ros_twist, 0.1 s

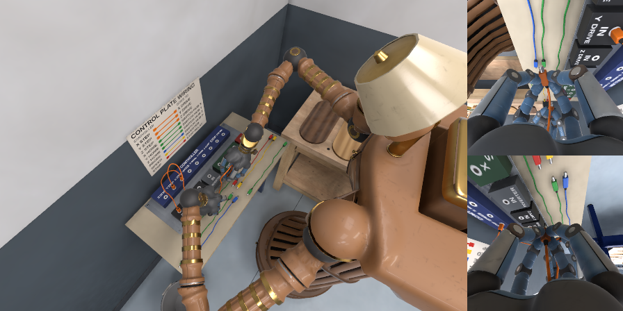R 532 69 194, 21 47 -86, -42 84 35, 9, tips 0 -14 178, 15 0 178, 0 15 178, -13 0 178. L 526 199 155, -4 -41 -91, 76 58 -29, 13, tips 0 16 175, 14 -8 175, 1 -16 175, -13 9 173. Base. Camera 230 510 1221, 28 -46 -84, -86 -50 -1

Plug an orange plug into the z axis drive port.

right_twist: {linear: {x: -0.024, y: 0.054, z: 0.188}, angular: {x: -0.01, y: 0.02, z: 0.52}}
right_gripper: {position: 0.000}
right_thumb: {thumb_x: 0.000, thumb_y: 0.000, thumb_z: 0.000}
right_index: {index_x: 0.000, index_y: 0.000, index_z: 0.000}
right_middle: {middle_x: 0.000, middle_y: 0.000, middle_z: 0.000}
right_ring: {ring_x: 0.000, ring_y: 0.000, ring_z: 0.000}
left_twist: {linear: {x: 0.001, y: -0.038, z: -0.223}, angular: {x: -0.26, y: 0.05, z: -0.02}}
left_gripper: {position: 0.000}
left_thumb: {thumb_x: 0.000, thumb_y: 0.000, thumb_z: 0.000}
left_index: {index_x: 0.000, index_y: 0.000, index_z: 0.000}
left_middle: {middle_x: 0.000, middle_y: 0.000, middle_z: 0.000}
left_ring: {ring_x: 0.000, ring_y: 0.000, ring_z: 0.000}
cmd_vel: {linear: {x: 0.000, y: 0.000}, angular: {z: 0.00}}
